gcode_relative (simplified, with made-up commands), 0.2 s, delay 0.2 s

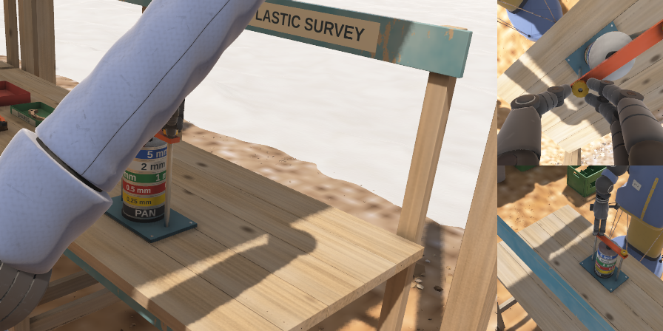R 658 57 263, 0 0 -100, 70 71 0, 24, tips 0 -27 177, 15 21 179, -15 19 179. Base. Camera -196 -837 652, 74 58 -36, 64 -76 9

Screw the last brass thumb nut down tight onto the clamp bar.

G91 G1 X0.9 Y0.3 Z-0.6 A0.0 B0.0 C21.9 S36.2
M100 (thumb) 0.0 1.0 0.0
M100 (index) 0.0 6.0 0.1
M100 (middle) 0.0 4.7 -0.2
